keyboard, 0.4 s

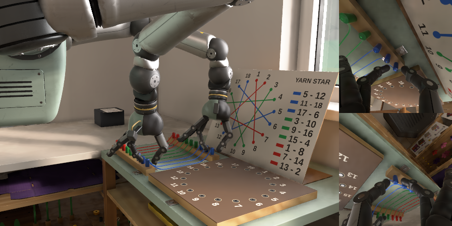R -62 267 826, 0 96 27, -97 -7 25, 23, tips 0 -21 145, 23 102 129, 0 20 147, -23 102 129. L 135 267 943, -12 96 -24, 98 8 -19, 24, tips 0 22 145, 23 -102 130, 0 -20 146, -23 -102 130. Base. Camera 313, 0 17 99, 100 0 0

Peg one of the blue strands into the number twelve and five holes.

R> x9 thumb 0 5 -1 middle 0 -5 0 L> x10 thumb 0 -5 0 middle 0 5 0
